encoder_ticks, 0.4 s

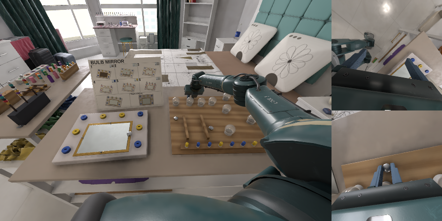R joints 77 41 -102 37 -89 46 24, 654 -493 826, 40 -15 -90, -40 -92 -3, 22. L joints 135 80 -111 128 110 -103 144, 311 322 1086, 1 0 -100, 100 7 1, 110. Torso joints 396. Base. Head -26 42. Camera 104 -37 1331, 67 -33 -67, -44 -90 0
2927,2517,886,2473,1040,2567,2321,22,3584,2956,782,3508,3304,877,3681,110,396,0,0,2048,1751,2526

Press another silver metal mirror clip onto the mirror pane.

3056,2595,810,2692,981,2620,2457,9,3584,2956,782,3508,3304,877,3681,110,397,0,0,2048,1751,2526
